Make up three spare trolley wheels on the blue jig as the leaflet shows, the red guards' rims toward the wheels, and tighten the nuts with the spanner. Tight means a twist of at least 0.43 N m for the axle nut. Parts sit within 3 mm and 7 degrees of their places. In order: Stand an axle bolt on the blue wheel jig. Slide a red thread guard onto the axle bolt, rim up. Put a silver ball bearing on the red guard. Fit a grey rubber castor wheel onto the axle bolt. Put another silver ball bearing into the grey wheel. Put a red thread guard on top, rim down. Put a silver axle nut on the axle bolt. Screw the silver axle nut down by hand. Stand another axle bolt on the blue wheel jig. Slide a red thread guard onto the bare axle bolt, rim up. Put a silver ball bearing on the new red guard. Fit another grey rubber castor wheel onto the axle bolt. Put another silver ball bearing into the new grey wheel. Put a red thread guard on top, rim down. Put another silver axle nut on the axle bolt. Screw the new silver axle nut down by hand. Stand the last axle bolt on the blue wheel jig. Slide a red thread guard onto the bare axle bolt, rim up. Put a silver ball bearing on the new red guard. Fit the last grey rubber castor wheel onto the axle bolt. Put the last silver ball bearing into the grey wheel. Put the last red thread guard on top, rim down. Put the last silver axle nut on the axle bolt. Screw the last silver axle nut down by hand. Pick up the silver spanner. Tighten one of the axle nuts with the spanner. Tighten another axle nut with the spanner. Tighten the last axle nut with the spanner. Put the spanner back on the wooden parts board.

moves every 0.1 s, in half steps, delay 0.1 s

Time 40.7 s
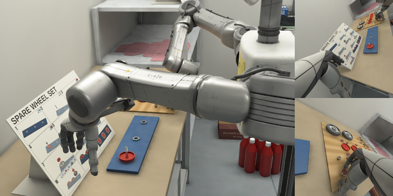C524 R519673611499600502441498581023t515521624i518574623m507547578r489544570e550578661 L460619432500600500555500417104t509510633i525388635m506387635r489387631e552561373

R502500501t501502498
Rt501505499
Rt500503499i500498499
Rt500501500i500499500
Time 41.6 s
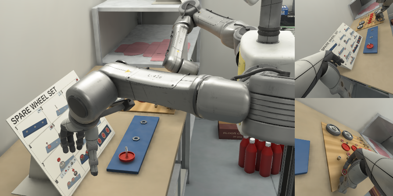C524 R519673611499600502441498581010t517532622i518569624m507547580r489544571e550578661 L460620432500600500555500417104t509510633i525388635m506387635r489387631e552561373

Rt500503499i500497499m500500499r500500499
Rt501505499i501495498m500500496r500500497
Rt500505499
Rt500505499i501495498m500500497r500500497
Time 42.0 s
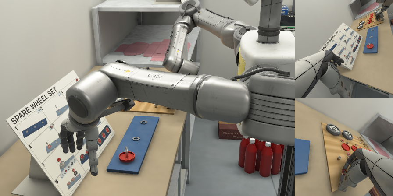C524 R519673611499600502441498581008t517533622i519567623m507547577r489544569e550578661 L460620432500600500555500417104t509510633i525388635m506387635r489387631e552561373

Rt500505499i500495498m500500497r500500497
Rt500505499m500500497r500500497
Rt500505499m500500497r500500497
Rm500500497r500501497
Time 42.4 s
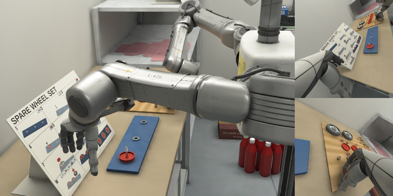C524 R519673611499600502441498581007t517534622i518567623m507547573r489544566e550578661 L460620432500600500555500417104t509510633i525388635m506387635r489387631e552561373

R502498501
R503488499t500505498m500501497r500501498
R502480497
R494476480t500505498r500501498
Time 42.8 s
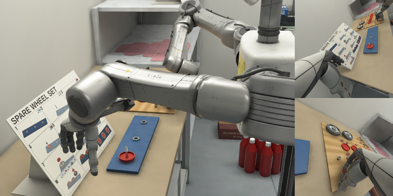C524 R519672611499600501441498581007t517534622i518567623m507548570r489545562e551577661 L460620432500600500555500417104t509510633i525388635m506387635r489387631e552561373

R486480458500496500500
R476488436500490500500
R469496420500484500500
R468500412500482500500
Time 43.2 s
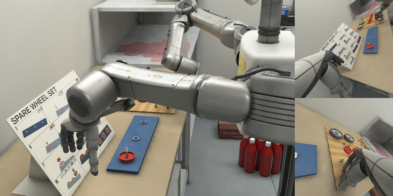C524 R515669601499600502438498578007t517534622i518567623m507548569r489546561e538579653 L460619432500600500555500417104t509510633i525388635m506387635r489387631e551562373

R466498411500482500500e415510429
R468498412499480502500
R468498412499480502500
R468500412499480502500
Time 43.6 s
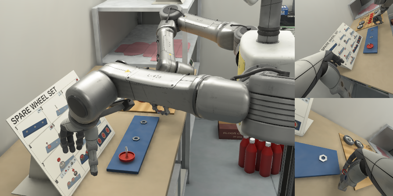C524 R507669583499600502428498569007t517534622i518567623m507548569r489546561e522581639 L460620432500600500555500417104t509510633i525388635m506387635r489387631e552561373

R468500412498482499500t500504499
R469498413498482499500
R469498413499480502500
R469498413499480502500
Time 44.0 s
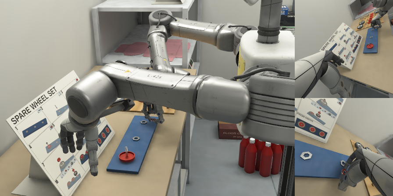C524 R500669565499600502419498559008t517534622i518567623m507548569r489546561e511583624 L460620432500600500555500417104t509510633i525388635m506387635r489387631e552561373

R468498412499480502500
R466494413497482501500
R468490415497482501500
R468480415499482502500
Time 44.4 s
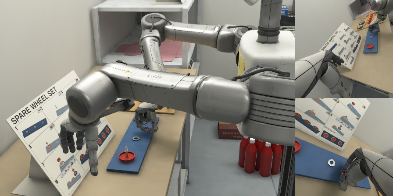C524 R493668546499600501412498548008t517534622i518567623m507548569r489546561e505583610 L460620431500600500555500417104t509510633i525388635m506387635r489387631e552561373

R469470417499480502500
R471462421499480502500
R473460422497480501500
R471464421497482501500t500505499
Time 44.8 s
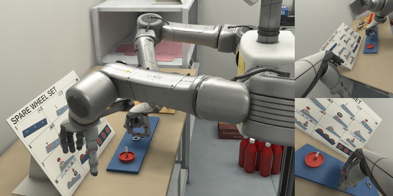C524 R486663529498600502406498535008t517534622i518567623m507548569r489546561e501579598 L460620431500600500555500417104t509510633i525388635m506387635r489387631e552561373

R471474421497482501500t500505499
R473486429499484502500t500505499
R478494444499488502500t500505499
R485498463499492502500t499505499
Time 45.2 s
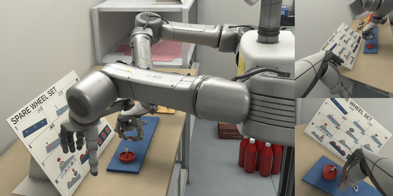C524 R480659514498600501403498524007t517534622i518567623m507548569r489546561e500578587 L460620431500600500555500417104t509510633i525388635m506387635r489387631e552561373

R494498480t499505499
R498498492497498501500t499505498
R499498497497498501500t499505498
Rt499505498
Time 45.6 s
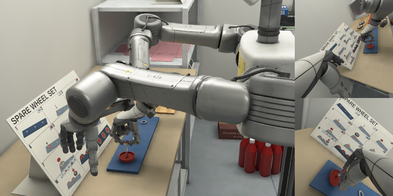C524 R478658509498600501402498521007t517534622i518567623m507548569r489546561e500578585 L460620432500600500555500417104t509510633i525388635m506387635r489387631e552561373

Rt499504499
Rt499504499
Rt499504499
Rt499505499
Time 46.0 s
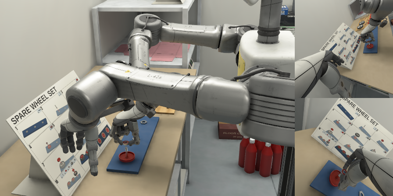C524 R478659509498600500402498521008t517534622i518567623m507548569r489546561e500578585 L460620432500600500555500417104t509510633i525388635m506387635r489387631e552561373

Rt499505499
Rt499505499
Rt499505498
Rt499505498
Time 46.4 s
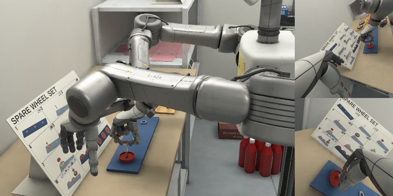C524 R478659509498600500402498521008t517534622i518567623m507548569r489546561e500578585 L460620432500600500555500417104t509510633i525388635m506387635r489387631e552561373

Rt499505498
Rt499504499
Rt499504499
Rt499504499
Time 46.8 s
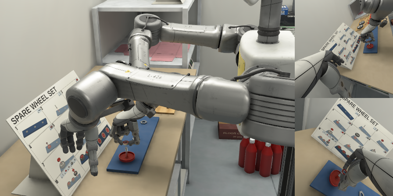C524 R478659509498600500402498521008t517534622i518567623m507548569r489546561e500578585 L460620432500600500555500417104t509510633i525388635m506387635r489387631e552561373

Rt499505499
R503500502502500501500t499505499
R503508499504500500500t499505499
R503514499t499505498
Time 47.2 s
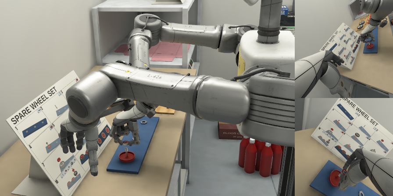C524 R478659509498600501402497521008t517534622i518567623m507548569r489546561e499578584 L460620432500600500555500417104t509510633i525388635m506387635r489387631e552561373

R503518499t499505498
R503524502t499505499
R503534502t499504499
R503536502t499504499
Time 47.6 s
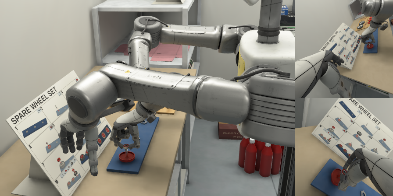C524 R478664509498600502402498521008t517534622i518567623m507548569r489546561e499582583 L460620432500600500555500417104t509510633i525388635m506387635r489387631e552561373

R502530501t499505499
R502518501t499505499
R502508501t499505498
Rt499505498
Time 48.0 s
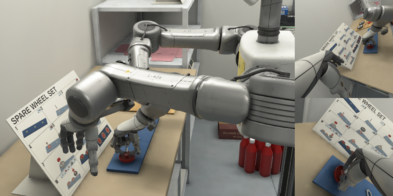C524 R478669509498600502402498521008t517534622i518567623m507548569r489546561e499585582 L460620432500600500555500417104t509510633i525388635m506387635r489387631e552561373

Rt499505498
Rt499504499
Rt499502499i500497499
R503498502500502500500t500501500i500499500
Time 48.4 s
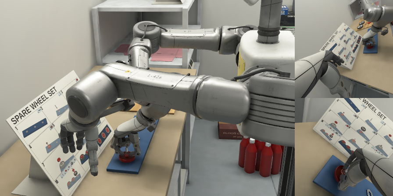C524 R478669509498600502402497521008t517534622i518567623m507548569r489546561e499585582 L460620432500600500555500417104t509510633i525388635m506387635r489387631e552561373

Rt500499500i500501500
R502496501
Rt500499500i500501500
R502494501t500499500i500501500
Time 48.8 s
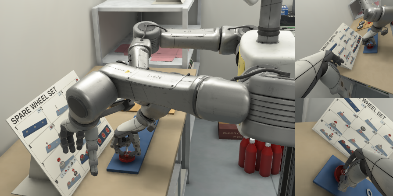C524 R478669509498600502402498521010t517532622i518569624m507548569r489546561e499585582 L460620432500600500555500417104t509510633i525388635m506387635r489387631e552561373

R503486502t499495500i499506500m500500501r500500501
R502472504t499492500i499508500m500499505r500498505
R498454518t499491500i499509500m500500506r500499506
R494438543m500500507r500499506
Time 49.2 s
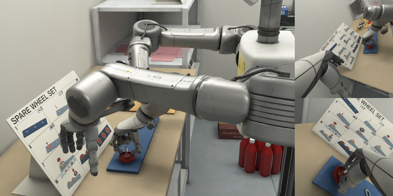C524 R478666509498600502402497521019t516526622i517576624m507547572r489544564e499581584 L460620432500600500555500417104t509510633i525388635m506387635r489387631e552561373

R490438574500498500500m500500506r500499505
R484452598r500499504
R481470611500502500500
R482482613500506500500m500500501
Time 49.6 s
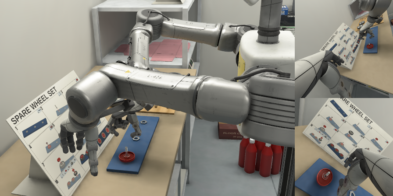C524 R475655525498600502402497521025t515522622i517580624m507547579r489543571e504573603 L460619432500600501555500417104t509510633i525388635m506387635r489387631e552561373

R482488613500506500500
R479492614500506500500
R479496614500506500500
R481500615500506500500
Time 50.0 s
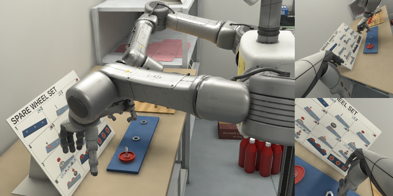C524 R471653548497600502403497525025t515522622i517580624m507547580r489543571e513570623 L460620432500600501555500417104t509510633i525388635m506387635r489387631e552561373

R481500615500506500500
R481498615500506500500
R481498615500508500500
R481498615500508500500
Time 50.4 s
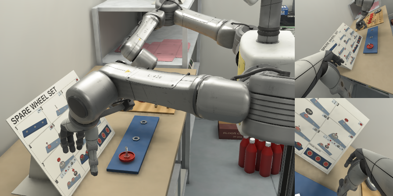C524 R467653572498600502404497529025t515522622i517580624m507547580r489543571e526570640 L460620432500600501555500417104t509510633i525388635m506387635r489387631e552561373

R481498615500506500500
R481498615500506500500
R481498615499506502500
R481498615499506502500
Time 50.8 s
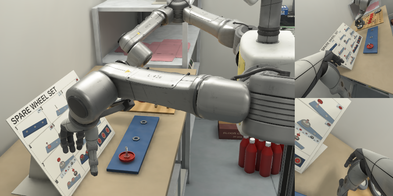C524 R462653595498600502406498533025t515522622i517580624m507547580r489543571e539570652 L460620432500600501555500417104t509510633i525388635m506387635r489387631e552561373

R482500616498506499500
R481500615500506500500
R483506607499506502500
R485512592
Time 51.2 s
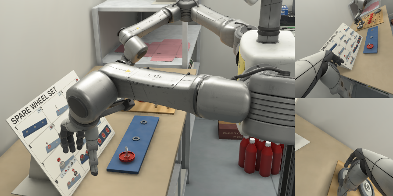C524 R458653618499600501407498537025t515522622i517580624m507547580r489543571e549572659 L460619432500600500555500417104t509510633i525388635m506387635r489387631e552561373

R490518566
R494518536
R499516513
R501508503
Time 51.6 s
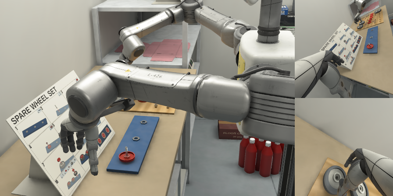C524 R456657630498600500407498538025t515522622i517580624m507547580r489543571e552574661 L460619432500600500555500417104t509510633i525388635m506387635r489387631e552561373

R503502499
R503500499
hold
hold
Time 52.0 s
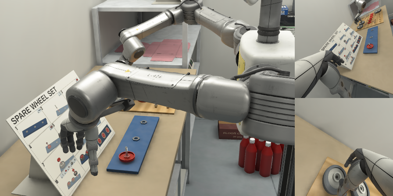C524 R456658630498600501407498538025t515522622i517580624m507547580r489543571e552575661 L460619432500600500555500417104t509510633i525388635m506387635r489387631e552561373

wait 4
R503512499
R503526499
R503542499
R503548499e481520493
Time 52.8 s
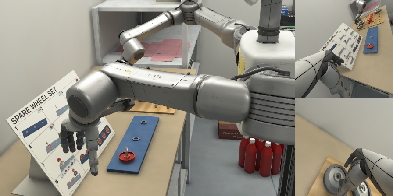C524 R456662630498600501407498538025t515522622i517580624m507547580r489543571e550577661 L460619432500600500555500417104t509510633i525388635m506387635r489387631e552561373

R503542499500500500500
R503526499
R502512501
hold
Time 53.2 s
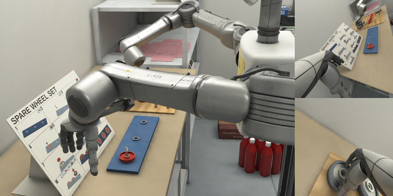C524 R456668630498600500407498538025t515522621i517580623m507547580r489543571e548579660 L460619432500600500555500417104t509510633i525388635m506387635r489387631e552561373

Rt500499501
hold
hold
Rt500499502
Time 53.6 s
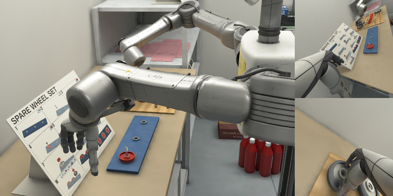C524 R456668630498600500407498538025t515522621i517579623m507547580r489543571e548579660 L460620432500600500555500417104t509510633i525388635m506387635r489387631e551562373

Rt500501501i500499500
Rt501504501i501495501
Rt501508500i501492500
Rt502511500i501490500
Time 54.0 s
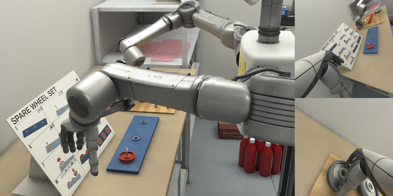C524 R456669630499600500407499538019t516525622i518574624m507547580r489543571e548579660 L460620432500600500555500417104t509510633i525388635m506387635r489387631e551562373

Rt501508501i500499500
Rt500502499i501496498m500500499r500500499
Rt500506498i502491496m500500496r500500497
Rt500510497i502487495
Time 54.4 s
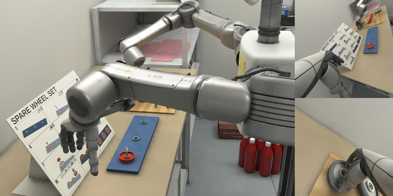C524 R456669630498600500407498538016t516528622i518573623m507547578r489543570e548579660 L460619432500600500555500417104t509510633i525388635m506387635r489387631e552561373

Rt500510498m500500497r500500497
Rt501512498i502488496m500500497r500500497
Rt501512497m500500497r500500497
Rt501512497m500500497r500501497
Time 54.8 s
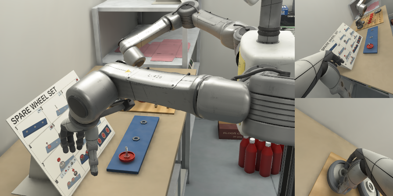C524 R456669630498600500407498538015t516528621i518572623m507548574r489543566e548579660 L460619432500600500555500417104t509510633i525388635m506387635r489387631e552561373

Rt501511498m500500497r500501497
R503502502t501511498m500500497r500501497
R503492502t501511498m500500497r500501497
R504482498t501511498m500501497
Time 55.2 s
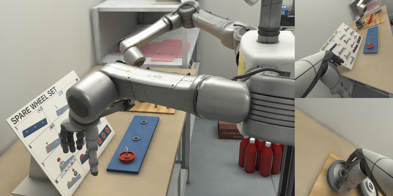C524 R456669630499600500407499538015t516528622i518572623m507548570r489545562e548579660 L460620432500600500555500417104t509510633i525388635m506387635r489387631e552561373

R506474478t501511497r500501499
R511474452t501512497r500501499
R515480427500498500500t501512497
R518490410501496498500t501512497
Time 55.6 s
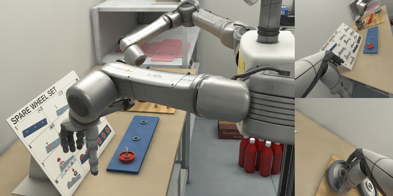C524 R458664622498600500407498537016t516528622i518571623m507549568r489546560e547577659 L460619432500600500555500417104t509510633i525388635m506387635r489387631e552561373

R519496404499496497500t501512497
R520498402499496497500t501512497
R519498404499496497500t501512497e451498465
R519498404501496498500t501512497
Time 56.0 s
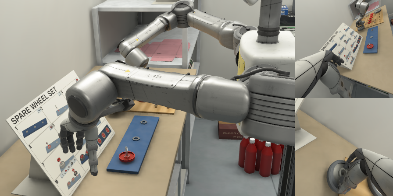C524 R461664602499600500406499535016t516528622i518571623m507549568r489546560e538577653 L460619432500600500555500417104t509510633i525388635m506387635r489387631e552561373

R519498404501496498500t501512497
R520498402499494497500t501512497
R521498405499494497500t501512497
R521498405t501512497
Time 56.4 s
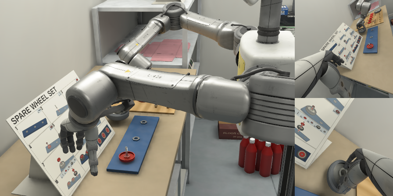C524 R465664582501600501405501531016t516528622i518571623m507549568r489546560e527578644 L460620432500600500555500417104t509510633i525388635m506387635r489387631e552561373

R521498405499496497500t501512497
R519498404499494497500t501512496
R519498404
R519496404501496498500
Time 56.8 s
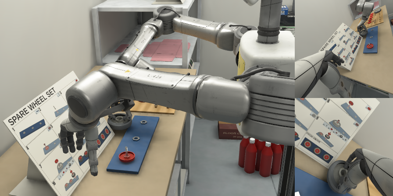C524 R468664562502600501404502529016t516528622i518571623m507549568r489546560e517580632 L460620432500600500555500417104t509510633i525388635m506387635r489387631e552561373

R521490405501496498500
R520482407499494497500
R519472408
R519462413498496499500
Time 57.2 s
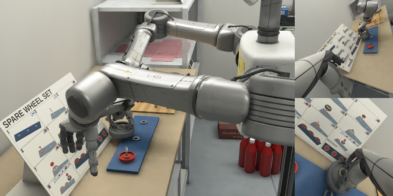C524 R472661542504600501403503526015t516528622i518571623m507549568r489546560e508580616 L460620432500600500555500417104t509510633i525388635m506387635r489387631e552561373

R519456416498496499500
R519454416498494499500
R519462413
R518472414501496498500
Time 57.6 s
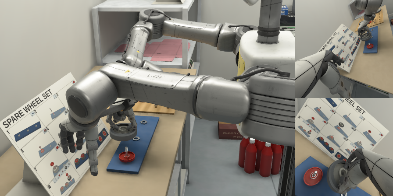C524 R475653524504600501403504523015t516528622i518571623m507549568r489546560e503576602 L460620432500600500555500417104t509510633i525388635m506387635r489387631e552561373

R518484422501496498500
R516494437
R509498459497498501500
R506498478
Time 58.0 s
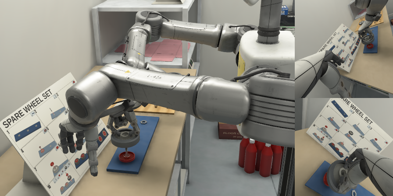C524 R477651511505600501402505521015t516528622i518571623m507549568r489546560e500575589 L460620431500600500555500417104t509510633i525388635m506387635r489387631e552561373

R505498491
R505496496
hold
R503498499
